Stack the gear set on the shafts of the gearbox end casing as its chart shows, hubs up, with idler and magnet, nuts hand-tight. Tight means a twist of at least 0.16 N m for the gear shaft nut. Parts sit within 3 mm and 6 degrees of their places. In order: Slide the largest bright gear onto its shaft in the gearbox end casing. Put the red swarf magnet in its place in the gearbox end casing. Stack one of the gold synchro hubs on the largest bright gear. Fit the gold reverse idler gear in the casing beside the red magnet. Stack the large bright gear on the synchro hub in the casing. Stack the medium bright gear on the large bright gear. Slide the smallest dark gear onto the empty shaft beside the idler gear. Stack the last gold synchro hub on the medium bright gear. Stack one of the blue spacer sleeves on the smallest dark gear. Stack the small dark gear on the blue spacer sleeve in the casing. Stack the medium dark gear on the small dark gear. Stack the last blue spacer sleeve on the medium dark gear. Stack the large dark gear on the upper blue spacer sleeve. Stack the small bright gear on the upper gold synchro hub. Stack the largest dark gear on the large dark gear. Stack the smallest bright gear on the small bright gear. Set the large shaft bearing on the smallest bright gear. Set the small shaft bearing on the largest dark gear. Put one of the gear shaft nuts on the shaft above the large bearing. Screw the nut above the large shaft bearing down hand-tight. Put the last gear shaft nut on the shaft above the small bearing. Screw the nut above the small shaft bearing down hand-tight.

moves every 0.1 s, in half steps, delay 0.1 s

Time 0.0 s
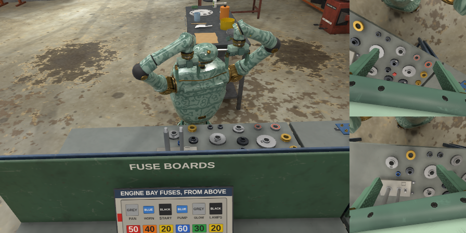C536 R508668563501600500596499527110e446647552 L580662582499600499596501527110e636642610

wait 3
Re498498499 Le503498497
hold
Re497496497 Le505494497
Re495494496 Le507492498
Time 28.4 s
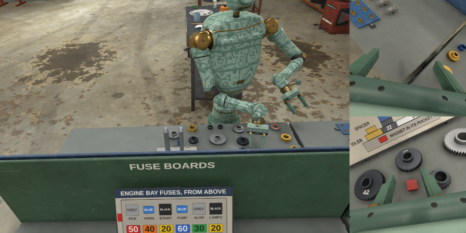C536 R594740493479557420403500525052e545699573 L677722554549557434420500440110e697680644

R497502500
hold
hold
hold
R497518500500500500490
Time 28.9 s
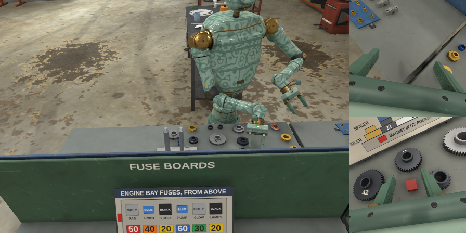C536 R594740493479557420403500525052e544699573 L677722554549557434420500440110e697680644

R496534502
R499536502
R499530502
R499516502
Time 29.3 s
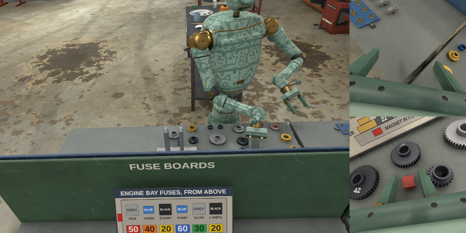C536 R593748493479557420403500525042e545699573 L677722554549557434420500440110e697680644

hold
hold
R500500500500500500460
R500500500500500500460
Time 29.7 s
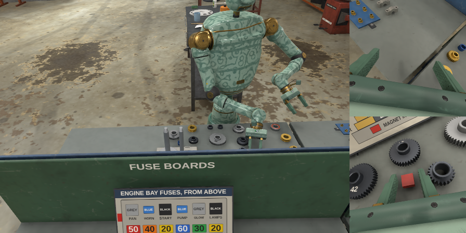C536 R593749493479557420403500525041e545699573 L677722554549557434420500440110e697680644

R500498500500500500473
hold
R499494502
R499472502
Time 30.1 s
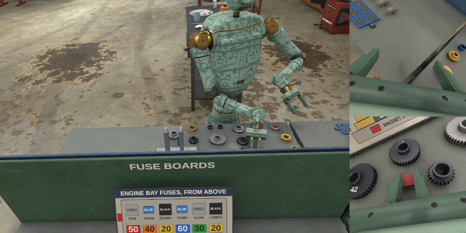C536 R593748493479557420403500525023e546699573 L677722554549557434420500440110e697680644

R494448501
R470438501500498500500
R441442503500496500500
R414464504500494500500
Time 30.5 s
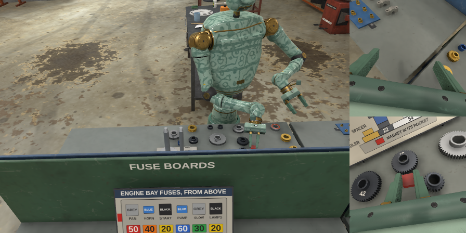C536 R587736494481558420403500523023e536701575 L677723554549557434420500440110e697680644

R398486504499494502500
R394498506497494500500
R394500506500492500500
R394498506500492500500e384478508
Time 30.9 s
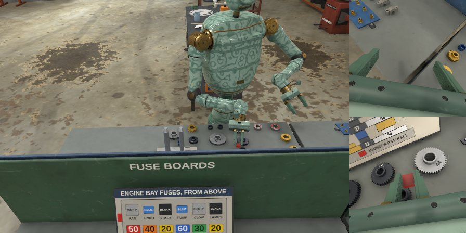C536 R565734496486557419401500517023e512702579 L677722554549557434420500440110e697680644

R393498508500492500500e384466508
R393498508500492500500e387458511
R396500507499494502500e393448510
R394502509499494502500e397436509
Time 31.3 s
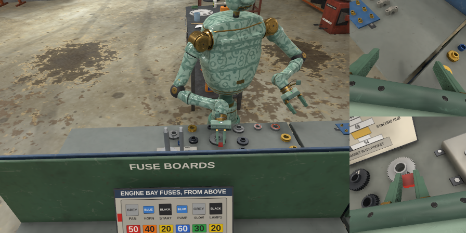C536 R545733497491557419401500511023e493696581 L677722554549557434420500440110e697680644

R396502507500492500500e403428508
R396504507500492500500
R396506507500494500500
R400508508500494500500
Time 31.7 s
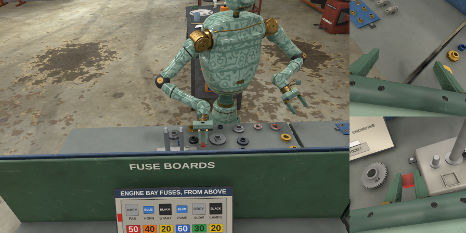C536 R522734499496557418400500505023e471680583 L677722554549557434420500440110e697680644

R416508508499494502500
R432508507500496503500
R453506503502498501500
R476502501
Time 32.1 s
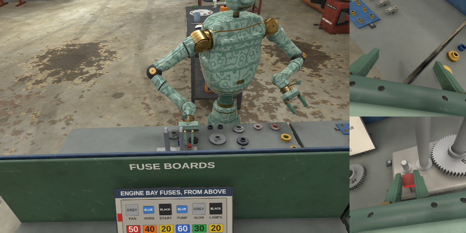C536 R505736501500557418400500500023e460664583 L677722554549557434420500440110e697680644

hold
R499500502499500502500
hold
hold
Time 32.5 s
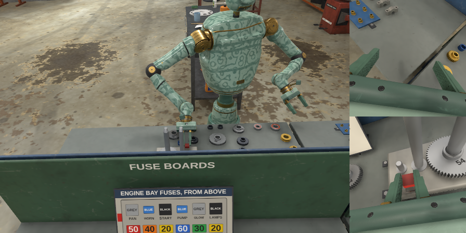C536 R503736501499557418400499500023e459662583 L677722554549557434420500440110e697680644

R500512503
R501524506
R501524506
R500518503
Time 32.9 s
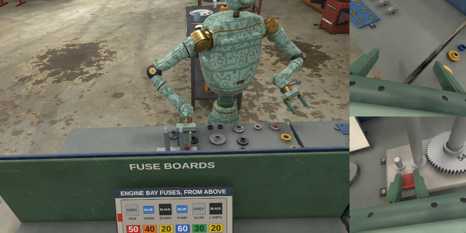C536 R503740501499557418400499500023e460666584 L677722554549557434420500440110e697680644

R500510500
R499506502501500498500
hold
hold
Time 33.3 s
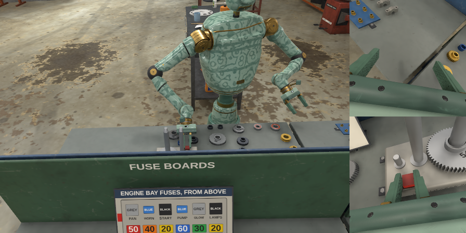C536 R503741501500557418400500500023e461667585 L677722554549557434420500440110e697680644

R499502502502500501540
R499502502502500501540
R500502500500500500540
R500500500500500500513
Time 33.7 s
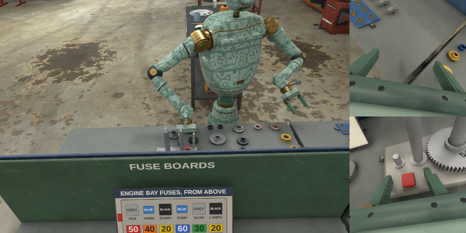C536 R503742501500557418400500500064e461667585 L677722554549557434420500440110e697680644

hold
hold
R500496503
R500478513
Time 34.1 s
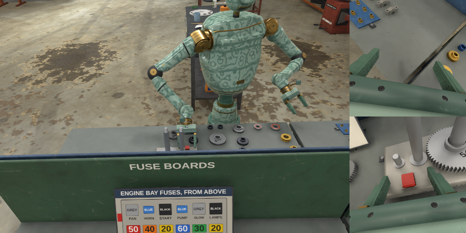C536 R503742501500557418400500500076e461667585 L677722554549557434420500440110e697680644

R508460522
R543464520500494500500
R581480515500488500500
R604488513498484499500
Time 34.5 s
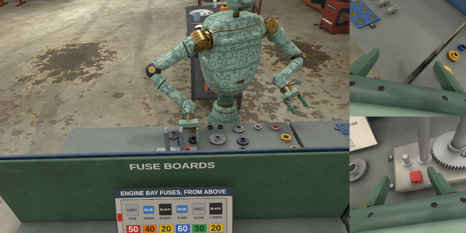C536 R510735505503557418400499497076e459663584 L677722554549557434420500440110e697680644

R608494511498484499500
R611496513501484498500
R611496513501482498500
R609496512500482500500
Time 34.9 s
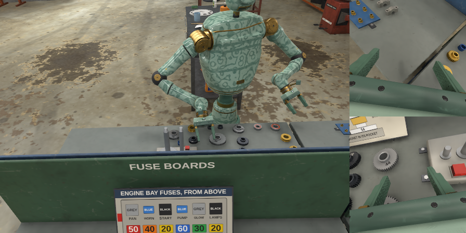C536 R536734509513557419401500484076e469678583 L677722554549557434420500440110e697680644

R609496512498482499500
R609496512500482497500
R606496512501484498500
R608496514500484500500
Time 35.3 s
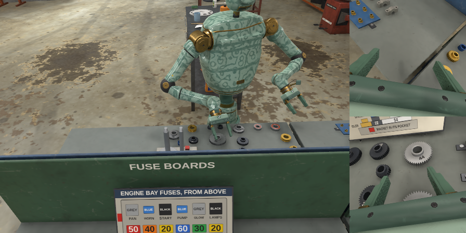C536 R557734511522557421404500473076e478687582 L677722554549557434420500440110e697680644

R608494514500482500500
R608494514500482500500
R608496514500484500500
R605498514501484498500
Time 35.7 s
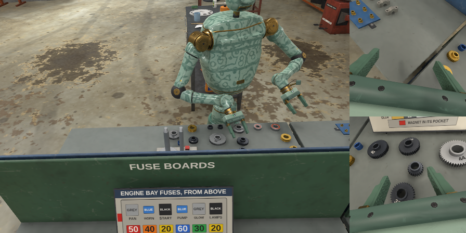C536 R584733514532557425408499460076e499697577 L677722554549557434420500440110e697680644

R607498515500482497500
R605500514498482499500
R605504514500484500500
R604508515501484498500
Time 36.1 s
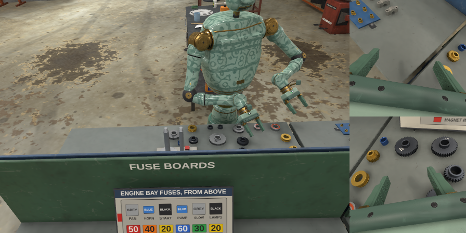C536 R608734517542557429414499449076e516700573 L677722554549557434420500440110e697680644

R605510517501484498500
R604512515500484500500
R601514516500482500500
R592514514501484498500
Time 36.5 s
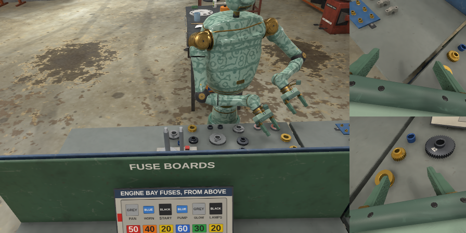C536 R629736519549557434420499440076e530700570 L677722554549557434420500440110e697680644

R582514513501486498500
R565514512503490500500
R543510507502494501500
R522506502500496500500
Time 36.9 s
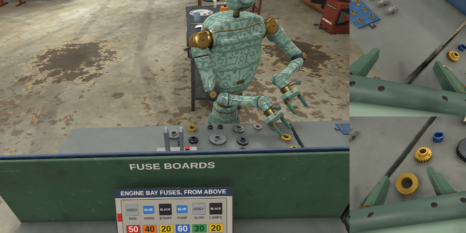C536 R646740522555557439426500433076e545697568 L677722554549557434420500440110e697680644

R504502501
hold
hold
R499520502
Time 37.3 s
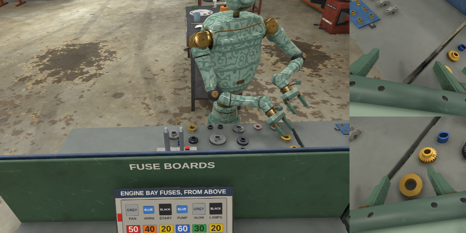C536 R647740522556557440427500432076e548696568 L677722554549557434420500440110e697680644

R500540500
R502544501
R502536501
R499520502
